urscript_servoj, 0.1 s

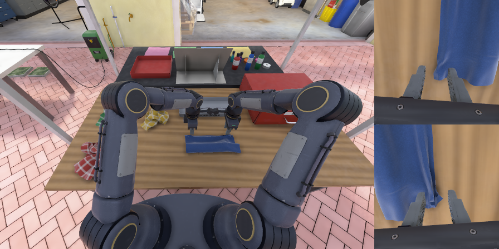R joints 6 40 7 92 -32 53 -69, 511 -227 61, 0 -1 -100, 100 0 0, 34. L joints -24 56 5 78 -27 58 -46, 511 -28 63, 0 0 -100, -100 1 0, 34. Torso joints 466. Base. Head 0 52. Camera 49 -1 693, 62 0 -78, 0 -100 0
servoj([0.1006, 0.6922, 0.1284, 1.6072, -0.5625, 0.9228, -1.2109]) # right
rq_move(176) # right
servoj([-0.4239, 0.9854, 0.0909, 1.3628, -0.4642, 1.0105, -0.8046]) # left
rq_move(176) # left
set_torso([0.466])
set_base([0.000, 0.000, 0.0000])
set_head([-0.0013, 0.8997])

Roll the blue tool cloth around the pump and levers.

servoj([0.0909, 0.6443, 0.1286, 1.6778, -0.5627, 0.9082, -1.1889]) # right
rq_move(160) # right
servoj([-0.4519, 0.9576, 0.0929, 1.4151, -0.4587, 1.0008, -0.7660]) # left
rq_move(160) # left
